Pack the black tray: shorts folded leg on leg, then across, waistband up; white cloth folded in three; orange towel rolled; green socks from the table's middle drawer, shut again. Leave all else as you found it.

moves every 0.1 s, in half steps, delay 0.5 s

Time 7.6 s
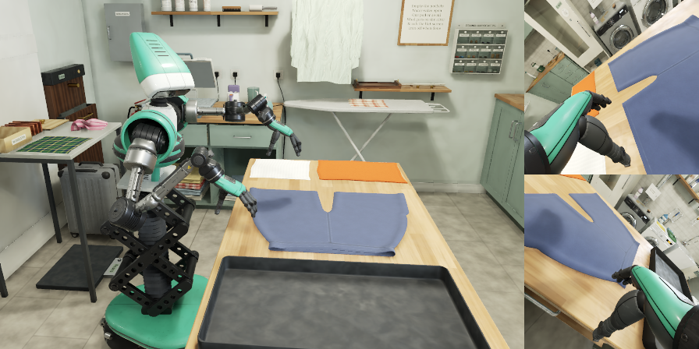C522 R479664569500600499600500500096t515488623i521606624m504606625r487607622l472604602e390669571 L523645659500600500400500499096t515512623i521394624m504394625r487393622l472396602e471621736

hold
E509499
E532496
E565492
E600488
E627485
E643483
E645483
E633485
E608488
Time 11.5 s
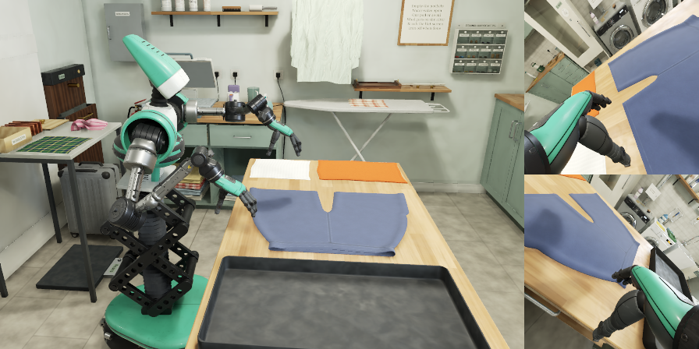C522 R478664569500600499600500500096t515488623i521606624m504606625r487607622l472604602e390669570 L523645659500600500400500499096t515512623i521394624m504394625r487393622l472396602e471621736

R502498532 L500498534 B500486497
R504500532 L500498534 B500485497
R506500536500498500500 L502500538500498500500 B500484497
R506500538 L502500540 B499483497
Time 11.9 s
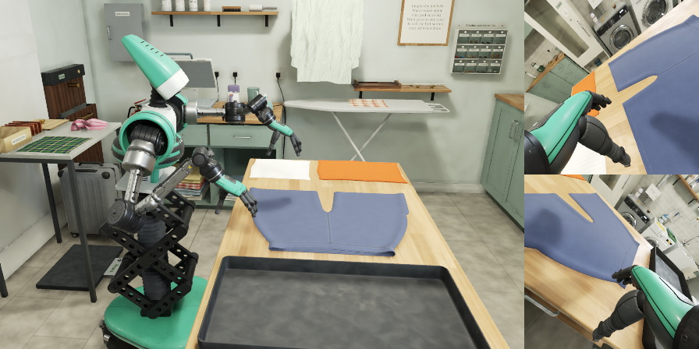C522 R479664569500600499600500500096t515488623i521606624m504606625r487607622l472604602e390669566 L523645659500600500400500499096t515512623i521394624m504394625r487393622l472396602e471622736

R504498538 L500500540 B500483497
R504498538500498500500 L500500542 B499482497
R504498540 L500498542500498500500e490498538 B500482497
R507500540 L503500540 B499483497
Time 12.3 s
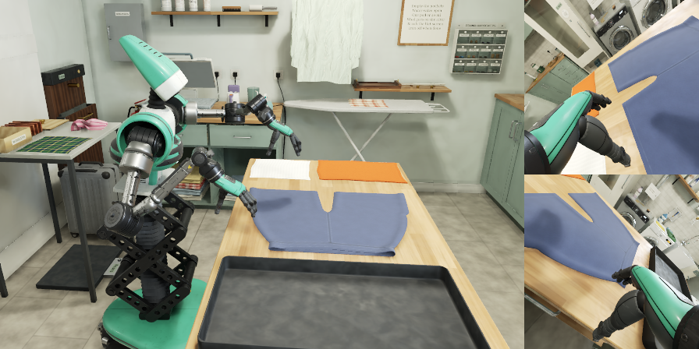C522 R479664569500600499600500500096t515488623i521606624m504606625r487607622l472604602e390668559 L523645659500600500400500499096t515512623i521394624m504394625r487393622l472396602e470623736

R505500538502498500500 L503498540 B500483496
R505498538 L501500542500498502500 B499483497
R505498536 L501498538 B500484497
R505500534 L501500534 B500485497
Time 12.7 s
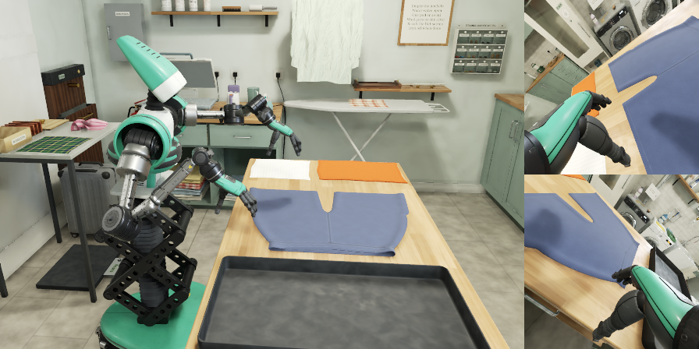C522 R479664569500600499600500500096t515488623i521606624m504606625r487607622l472604602e391667551 L522645659500600500400500499096t515512623i521394624m504394625r487393622l472396602e469624735

R505498532500498500500 L501500534 B500485497
R505498530 L501500532500498500500 B499487498
R503500526 L501498528 B500488498
R503498524 L499498524 B500490498
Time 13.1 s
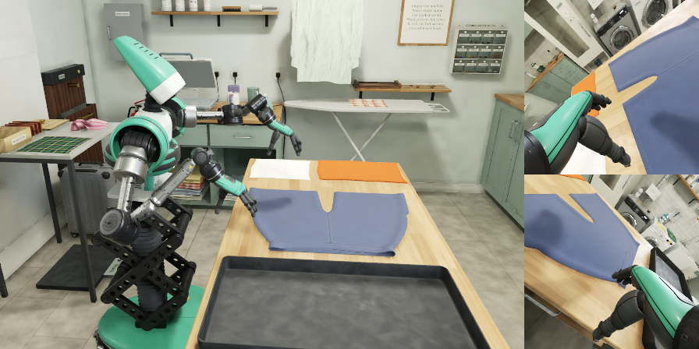C522 R479664569500600500600500500096t515488623i521606624m504606625r487607622l472604602e392666543 L522645659500600500400499499096t515512623i521394624m504394625r487393622l472396602e467625734

R503498520 L501500522 B500491498
R503500516 L501502516 B499493498
R500500514 L500500514 B500494499
R500500508500498500500 L500498508
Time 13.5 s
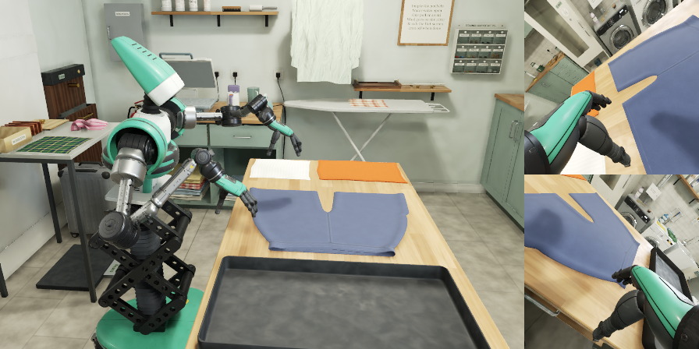C522 R479664569500600500600500500096t515488623i521606624m504606625r487607622l472604602e394665537 L522645659500600500400500499096t515512623i521394624m504394625r487393622l472396602e466625733

R500498504 L500498504
L500500504
hold
hold
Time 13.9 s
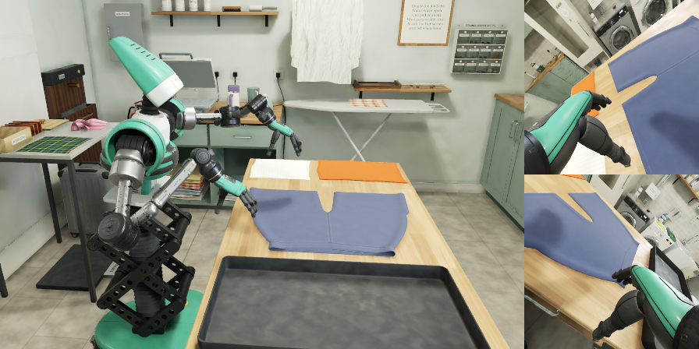C522 R478664569500600500600500500096t515488623i521606624m504606625r487607622l472604602e395664532 L522645659500600500400500499096t515512623i521394624m504394625r487393622l472396602e465626732

hold
hold
hold
hold
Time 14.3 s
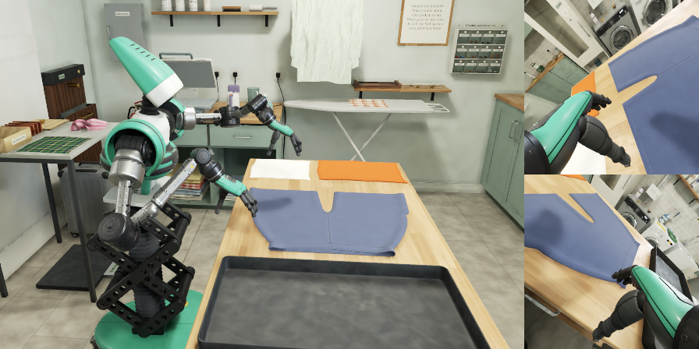C522 R479664569500600499600500501096t515488623i521606624m504606625r487607622l472604602e395664532 L523645659500600500400500499096t515512623i521394624m504394625r487393622l472396602e465626732

L500500502
L500500506 B500498500
L500498510 B500496499
L501498514 B500494499
L501498516 B500493498
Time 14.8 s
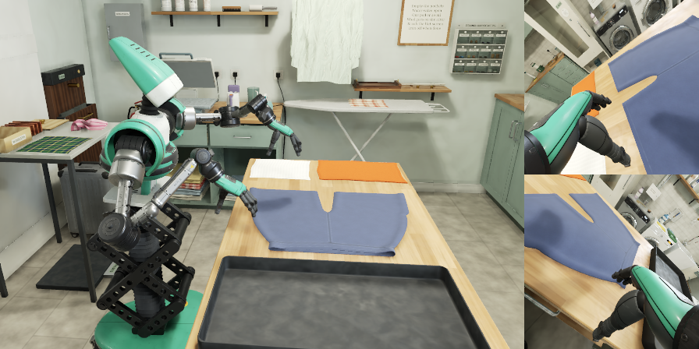C522 R479664569500600499600500501096t515488623i521606624m504606625r487607622l472604602e395664532 L523645659500600500400500499096t515512623i521394624m504394625r487393622l472396602e465626732

L501500522 B499491498
L499500524500498500500 B499489498
L499500528 B500488498
L501498530 B500487498
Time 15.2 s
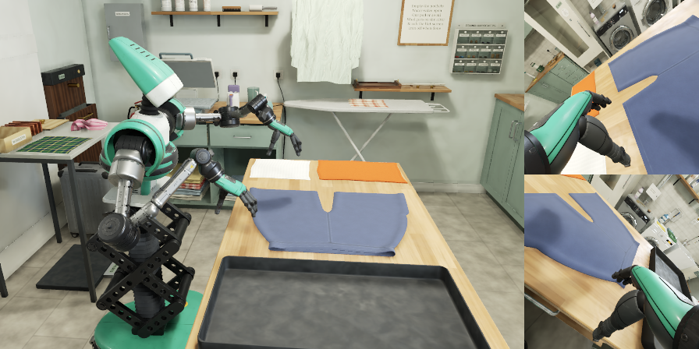C522 R478664568500600499600500500096t515488623i521606624m504606625r487607622l472604602e395664530 L523644659500600500400500499096t515512623i521394624m504394625r487393622l472396602e464626732

L503500534 B499486497
L502500538 B499484497
L500498538500498500500 B500484497
L500498538 B500483497
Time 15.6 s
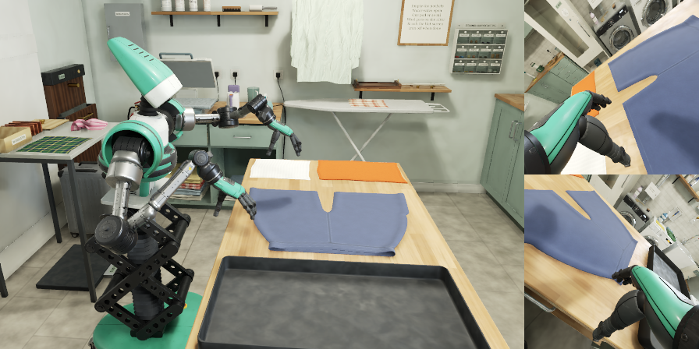C522 R478664563500600499600500500096t515488623i521606624m504606625r487607622l472604602e394664526 L522645660500600499400500499096t515512623i521394624m504394625r487393622l472396602e462627731

L502500540 B499483496
L502500544500498500500 B499482496
L500498542 B499482497
L501498542 B500482497
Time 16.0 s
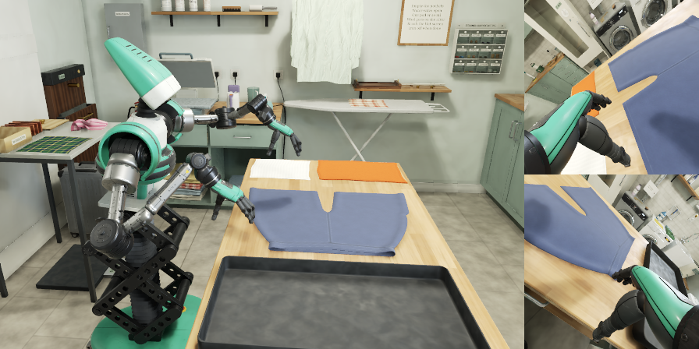C522 R477664557500600499600500499096t515488623i521606624m504606625r487607622l472604602e393664522 L522645660500600499400500500096t515512623i521394624m504394625r487393622l472396602e460627730

L502500540e480494525 B499483497
L503500540500498500500e480492525 B500484497
L503500540 B499484497
L501500538500498500500 B500485497
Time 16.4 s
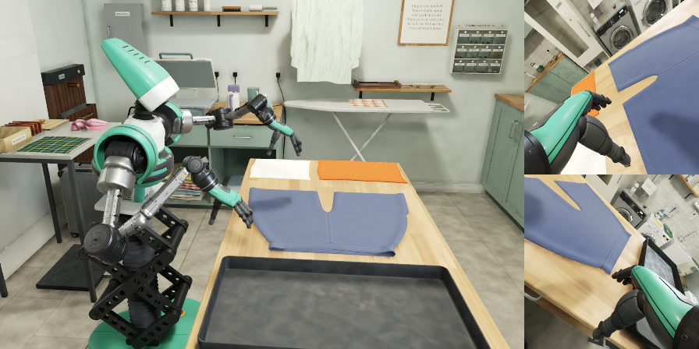C522 R475664548500600500600500498096t515488623i521606624m504606625r487607622l472604602e391664513 L522644660500600499400500499096t515512623i521394624m504394625r487393622l472396602e455628727

L500500534 B499485497
L500498530 B500487497
L502500528 B499488498
L502498526 B500490498
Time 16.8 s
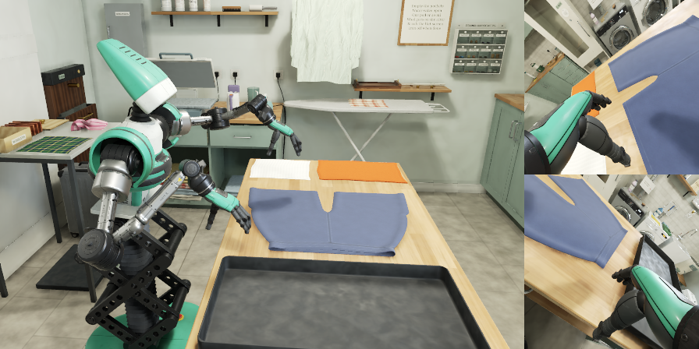C522 R474664541500600500600500497096t515488623i521606624m504606625r487607622l472604602e389664506 L523644660500600499400500499096t515512623i521394624m504394625r487393622l472396602e452627725

L500500522500498500500 B500491498
L499500516 B500493498
L501500512 B499494499
L501500510
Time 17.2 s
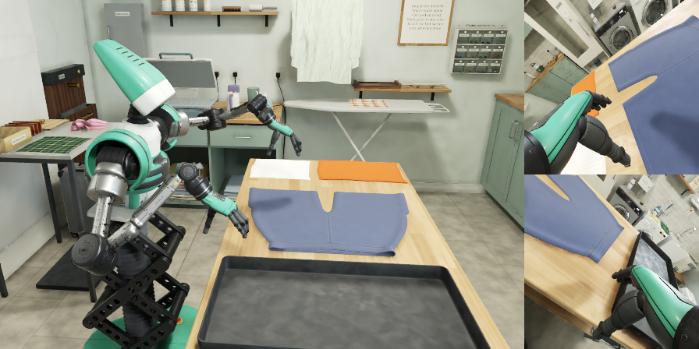C522 R472664534500600500600500497096t515488623i521606624m504606625r487607622l472604602e388664501 L523644659500600499400500500096t515512623i521394624m504394625r487393622l472396602e448627722

hold
hold
L500500502
hold
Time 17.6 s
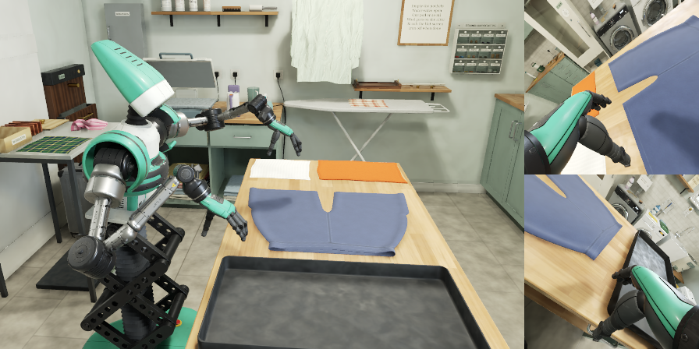C522 R472664531500600500600500496096t515488623i521606624m504606625r487607622l472604602e387664497 L523645659500600499400500499096t515512623i521394624m504394625r487393622l472396602e447627721

hold
hold
hold
R513504507t500501500i500499500m500499500r500499500l500499500 L490510501500502500500t500499500i500501500m500501500r500501500l500501500
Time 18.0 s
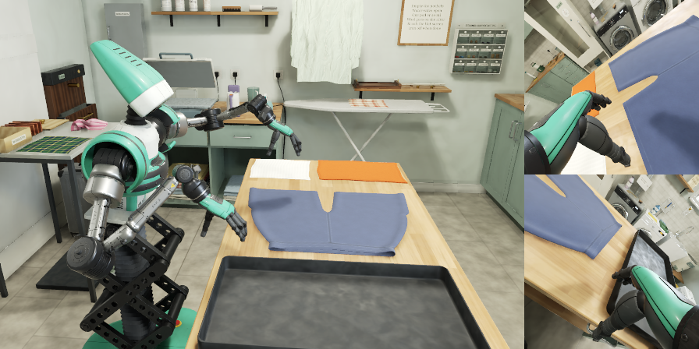C522 R472664531500600499600500496096t515488623i521606624m504606625r487607622l472604602e387664497 L522645660500600499400500499096t515512623i521394624m504394625r487393622l472396602e446627721

R525508516t500506501i500494501m500493500r500493500l500495503 L480520500500504500500t500494501i500506501m500507500r500507500l500505503
R540512525500502500500t500511501i500489501m500488500r500488500l500492504 L468532501500506500500t500489501i500511501m500512500r500512500l500508504
R550514528t500515501i500486501m500488500r500488500 L462540501500506500500t500485501i500514501m500512500r500512500
R557516531t500513500i500488500m500488500r500488500l501493503 L458544501500506500500t500487500i500512500m500512500r500512500l501507503
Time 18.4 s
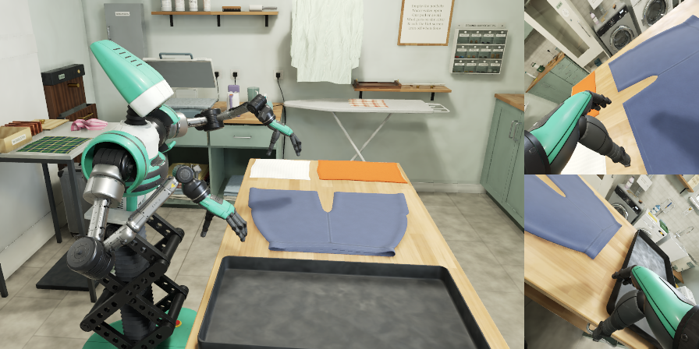C522 R472664531500600500600500496096t515488623i521606624m504606625r487607622l472604602e387664497 L522645660500600499400500499096t515512623i521394624m504394625r487393622l472396602e446627721

R557516533t500503500i500499500m500499500r500494500l501494502 L456546502500506500500t500497500i500501500m500501500r500506500l501506503
R557516535500502498500t500514500i500493500m500495500r500494500l500492503 L456544500500508500500t500486500i500507500m500505500r500506500l500508503
R557516535t500503500i500496500m500496500r500497500 L456544500500508500500t500497500i500504500m500504500
R557518533i500496500r500497500l500497501 L458544499500508502500i500504500r500503500
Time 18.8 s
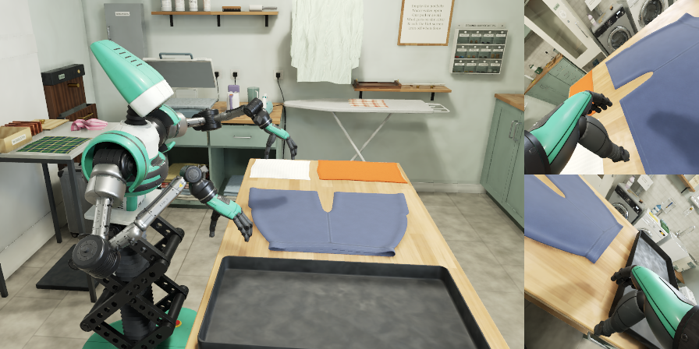C522 R477666534499600499600501495085t515496624i521596625m504597625r488597622l472598606e391662496 L518649660500600500400500502085t515504624i521404625m504403625r488403622l472402606e443627723

R557518533502502498500t500502500i500499500 L458544501500508502500t500496500i500502500
R557518533t500499500i500500499m500498500 L458544501500508500500t500502500i500500499m500502500l500496499
R557516533t500499500i500500499 L456544500500506500500i500500499m500501500
R555516534500502498500i500501500m500499500 L456544500500506500500i500499500l500497499
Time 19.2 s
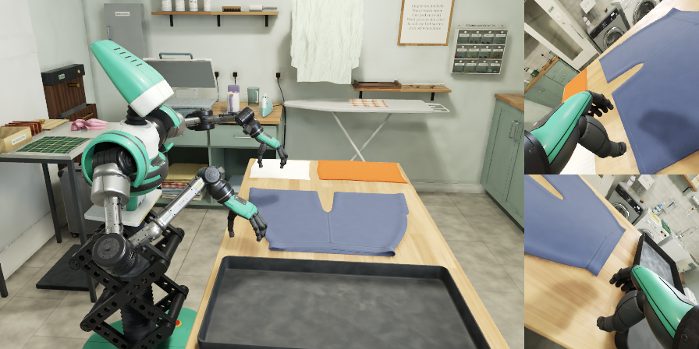C522 R491670541499600499600501494061t515511625i521585626m504588625r488587622l472589609e407662499 L508660660501600500400501508061t515489625i521415626m504412625r488413622l473413610e433629729

R553516534 L458544499500508500500l499498499
R542514527 L466536501
R532508519 L476524500500504500500l500501500
R517504509 L486510499
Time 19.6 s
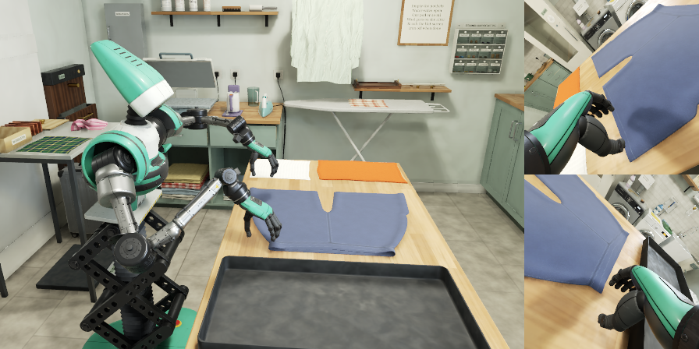C522 R502674548500600500600500493060t515510624i521585625m504586625r488586622l472588609e417665505 L499669660500600500401500513060t515490625i521415625m504414625r488414622l473412610e426628733

hold
L500500500
hold
L500500500
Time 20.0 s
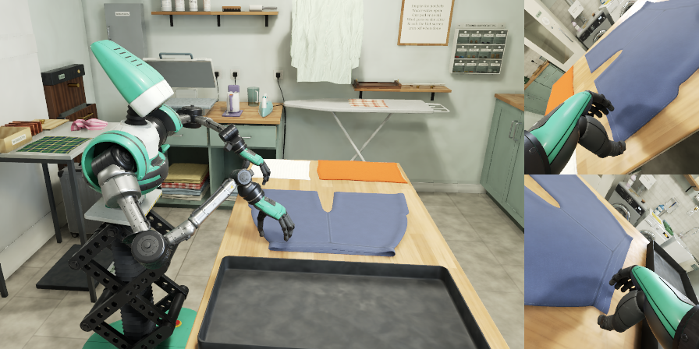C522 R511676553500600500600500492062t515509624i521586625m504585625r488586622l472588609e424666511 L493676660501600500401501516062t515492624i521415625m504414625r488414622l472411609e421627735

R498500500 L498502500
R496504500 L496504500
R492510501500502498500 L496510500
R490514499 L494514499498500498500
R490516499500500496500 L494516499498500496500
R492516499 L494516500
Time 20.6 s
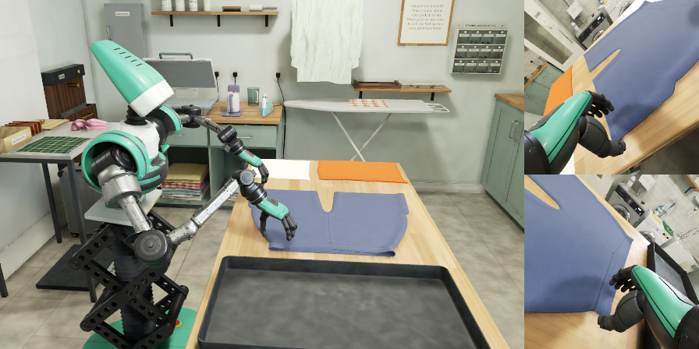C522 R512677553500600500600500492062t515509624i521586625m504585625r488586622l472588609e425666512 L492677660501600500401500517062t515492624i521415625m504414625r488414622l473412609e420626735

R492518501500500496500 L494518500500500496500
R496518500 L496518500500500496500
R496520500500500498500 L498518500
R498518500500500498500 L498518500500500498500
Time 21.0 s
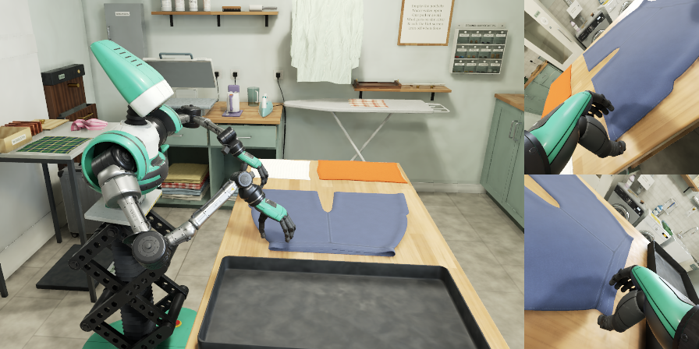C522 R511679553502600500600499491062t515509624i521586625m504585625r488586622l472588609e422667511 L491679660501600499401501517062t515492624i521415625m504414625r488414622l473412609e419626736

R500516500 L498516500
R500512500 L500512500
R500512500 L500510500
hold
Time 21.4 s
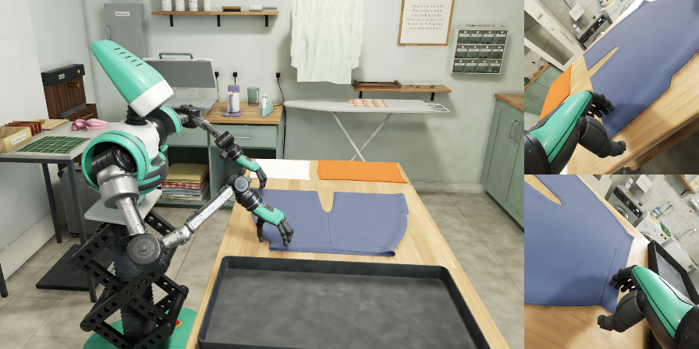C522 R510682553504600500600496492062t515509624i521586625m504585625r488586622l472588609e419668510 L490683660504600499402504517062t515492624i521415625m504414625r488414622l473412609e418627736

Rt500499500
hold
hold
R502512500499500506500t500505500i500495500m500495500r500495500l500495500 L502510500500500504500t500495500i500505500m500505500r500505500l500505500
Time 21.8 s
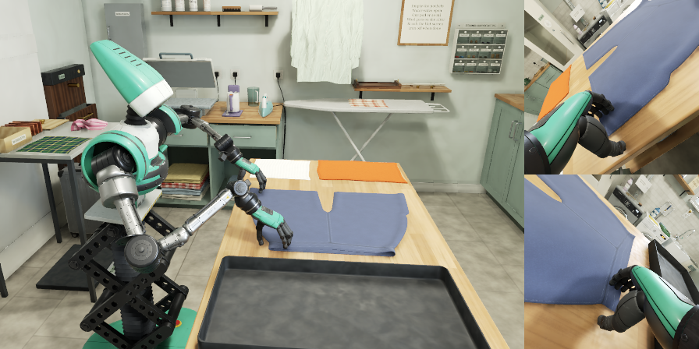C522 R509684554505600500600495492062t515509624i521586625m504585625r488586622l472588609e418669510 L490685660505600499402505517062t515492624i521415625m504414625r488414622l473412609e418627736

R502512500499500512500 L504510500501500510500
R502510500501500510500t500505500i500495500r500495500l500496500 L504510500501500510500t500495500i500505500m500505500r500505500l500504500
Rt500501500i500499500m500500501r500497500l500497500 Li500502500m500501500r500505500l500504500
Rt500507500i500496500m500498500r500497500l500497500 Lt501490499i500506500m500503500r500505500l500504500
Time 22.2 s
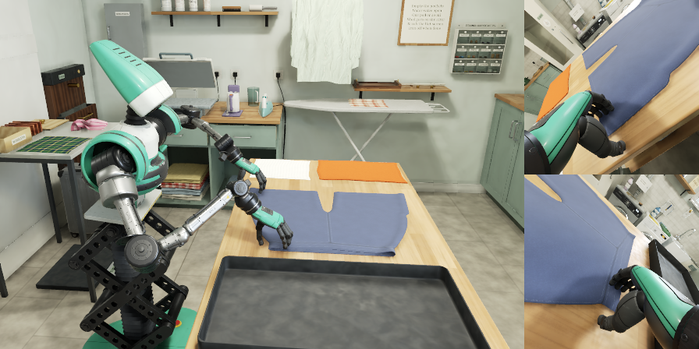C522 R509684553505600500600495492062t515509624i521586625m504585625r488586622l472588609e418669510 L490685660504600499402504517062t515492624i521415625m504414625r488414622l473412609e418627736

Rt500501500i500498500r500499500l500500499 Lt500499500i500502500m500502500r499500500l500500499
Rt500504500i500497500m500498500r500499500l500499500 Lt500497500i500503500m500502500r500502500l500502500
R498512500t500510499i500492500m500496500r500498500l500498500 Lt500504501i500502500m500503501r500498500l500498500
Rt500498500i500496500r500501500l500501500
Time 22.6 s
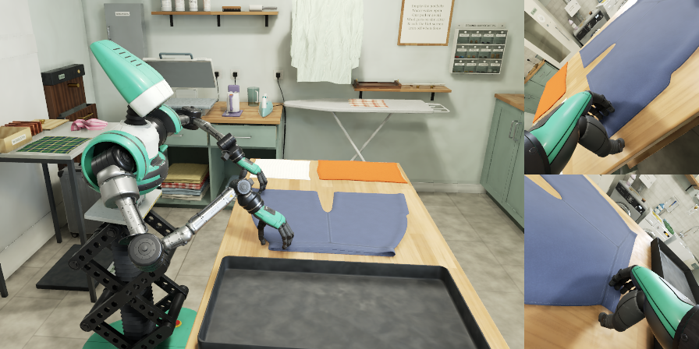C522 R510684553501600500600499492055t515513624i521583625m504583625r488580622l473582609e420668511 L490685659500600499401500517053t515487624i521419625m504418625r488420622l473418609e420628735

R498510500t500506499i500495500m500497500r500499500l500499500 L496508502502500504500t500496500i500505500m500505500r500505500l500505500
R498506500t500501501m500497501r500495500l500495500 L496506502m500505500r500505500l500505500
R498504500i500495500m500496500r500495500l500495500 L498504500i500505500m500505500r500505500l500505500
Rt500502500i500495500m500496500r500495500l500495500 Lt500496500i500505500m500505500r500505500l500505500
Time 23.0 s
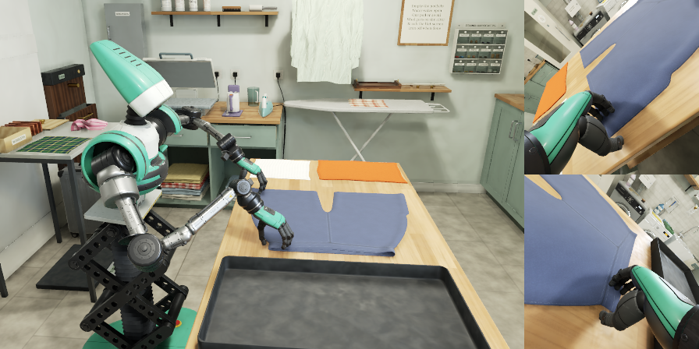C522 R510684553501600500600499492051t515517624i521583625m504583625r488579622l472581609e420668511 L490685659500600499401500517049t515483624i521419625m504418625r487422622l473421609e419628735

Rt500504500i500495500m500495500r500495500l500495500 Lt500496500i500505500m500505500r500505500l500505500
Ri500495500r500495500l500495500 Li500505500m500505500r500505500l500505500
Ri500495500m500496500r500495500l500495500 Lt500496500i500505500m500505500r500505500l500505500
Rt500504500i500495500m500496500r500495500l500495500 Lt500496500i500505500m500505500r500505500l500505500
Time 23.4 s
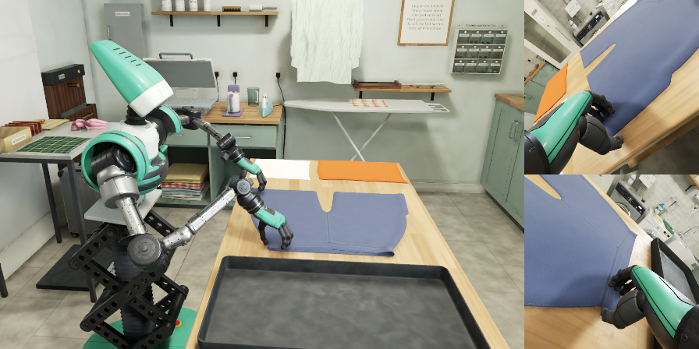C522 R510684553501600500600499492043t515522625i521580625m504580625r488574622l472576609e420668511 L490685660500600500401500517043t515480624i521422625m504422625r487426622l472424609e419628735

Ri500495500m500496500r500495500l500495500 Lt500496500i500505500m500505500r500505500l500505500
Rt500504500i500495500m500496501r500495500l500495500 Lt500496500i500506500m500505500r500505500l500505500
Rt500504500i500495500m500496501r500495500l500495500 Lt500496500i500506500m500505500r500505500l500505500
Rt499504500i500494500m500495500r500495500l500495500 Lt500496500i500506500m500505500r500505500l500505500
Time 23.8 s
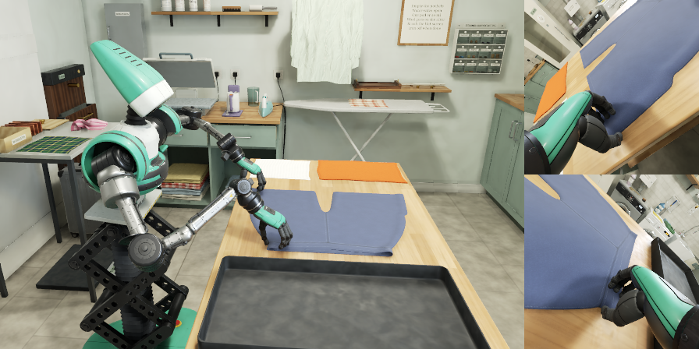C522 R510684553500600500600500492036t515525624i521577625m504576625r488569622l472571609e420668511 L490685659500600500401500517036t515477624i521426625m504426625r487432622l472430609e420628735

Rt499504500i500494500m500494500r500494500l500495500 Lt500496500i500507500m500505500r500505500l500505500
Rt500505500i500494500m500495500r500494500l501495500 Lt499495500i500507500m500505500r500505500l500505500
Rt500505500i500493500m500495500r500494500l501495500 Lt499495500i500508499m500506500r500506500l500505500
Rt500506500i500493500m500494500r500494500l500495500 Lt500495500i500508499m500506500r500506500l500506500
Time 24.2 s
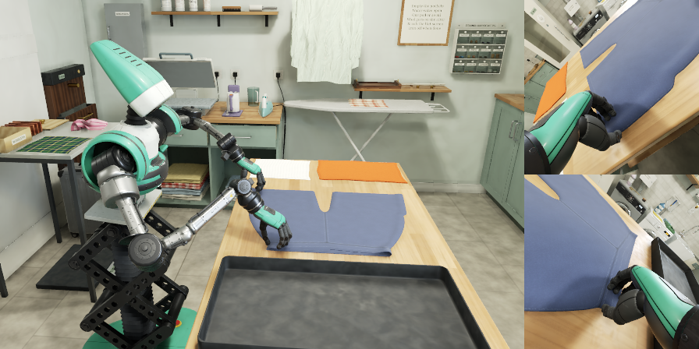C522 R510684553500600500600500492029t516529625i521573626m504573625r488563622l472565609e420668511 L490685659500600500401500517027t515472624i521430626m504431625r487438622l472436609e420628735

Rt500506500i500493500r500494500l500495500 Lt500495500i500508499m500506500r500506500l501506500
Rt500507499i500492499m500494500r500494500l500495500 L498506502500500502500t500495500i499507500m500506500r500506500l501506500
Rt500508499i500492499m500494500l500495500 Lt500494500i499507500m500506500
Rt499508499i499492499m500494500r500497499l500496500 Lt500493499i500508499m500506499
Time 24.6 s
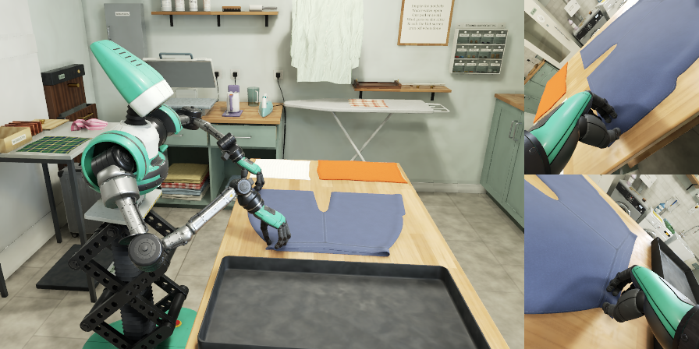C522 R510684553500600500600500492018t515534625i521567626m504567626r488555622l473558609e421668511 L490684659500600500401500517015t515466625i521436626m504437626r487445622l472443609e420628735

Rt499506499i499496499m500494499 Lt500491499i500509499m500507499
Rt499503499i499498499m499493499 L498508502t500495499i500505499m500503499r500499499l500499500
Rm500493499 Lt501485495i499510497m500505498r500500499l499500500
Rt500507498i500496499m500498499r500504500l500502500 Lt503472488i498516493m500509495
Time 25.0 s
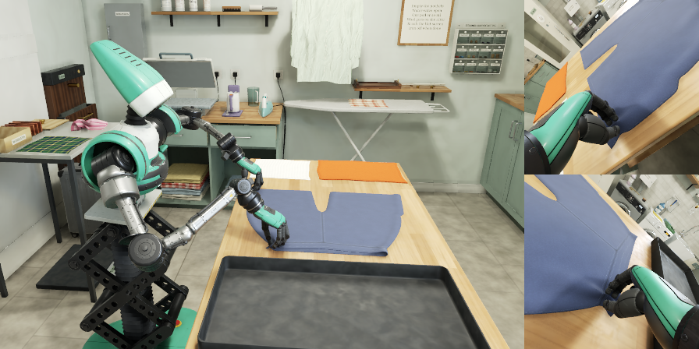C522 R510684553500600500600500492008t516538625i522561626m504561626r488548622l472551609e421668511 L490684659500600500402500517005t515463625i521442627m504443626r487452622l473450610e420628735

Rt501520493i500490497m500496497l500504500 Lt504461481i498522490m501512494l500501500
Rt503531486i499484494m500493496 Lt504463482
Rt504536482i499481492m501490495
hold
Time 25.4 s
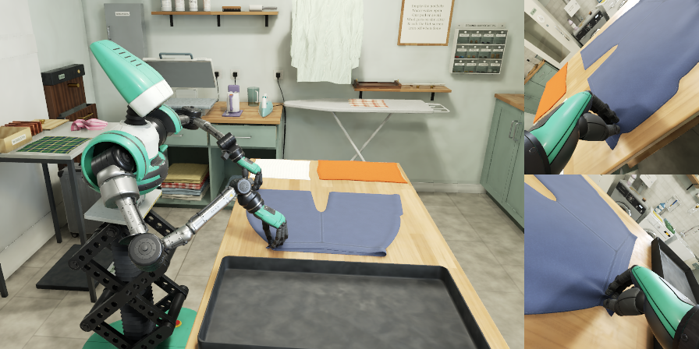C522 R510684554500600500600500492005t515538626i521559626m504556626r488547621l472549609e421668511 L490684659500600500402500517002t515462626i522445627m504445627r487453621l473451609e420628735

hold
R498502500 L500502502
R498494502 L500492502
R498486502 L502478500
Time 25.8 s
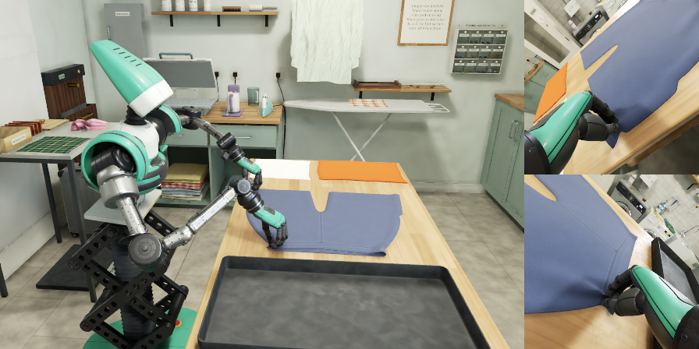C522 R510684553500600500600500491002t516541625i522558626m505557625r488551621l472553609e421668511 L490684659500600500402500517000t514459625i520444627m505446626r487453621l472452609e420628735

R498478502500500500500 L504464498500500500500
R496472500 L504458498500500498500
R496470500 L504458498
R498470500 L504458498
R498470500 L506458498
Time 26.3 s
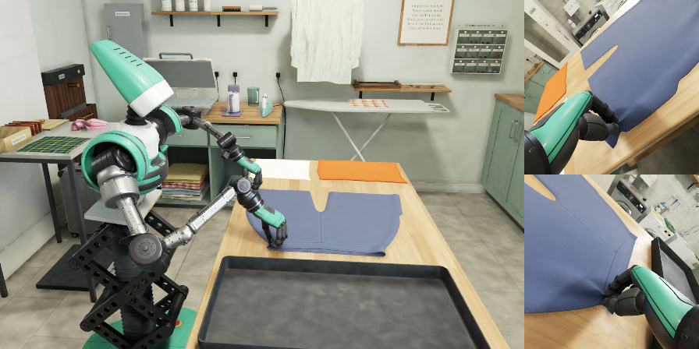C522 R509683554499600500600501491002t516541625i522558626m505557625r487551621l472553609e421668511 L490682659499600500401499517000t514459625i520444627m505446626r487453621l472452609e420628735

R498470502 L506458498
R498472502 L506458498
R498472502 L506460500
R498472500 L506460500
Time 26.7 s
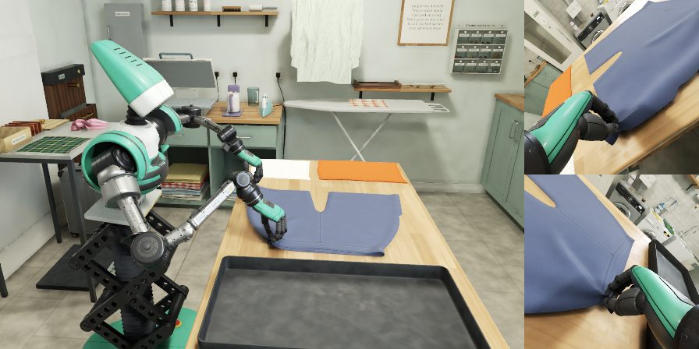C522 R509677554499600500600501491002t516541625i522558626m505557625r487551621l472553609e423667511 L491674659500600500401500517000t514459625i520444627m505446626r487453621l472452609e420626735

R498476500 L506466500e510490497
R498484500 L504476498
R500490500 L502486500
hold
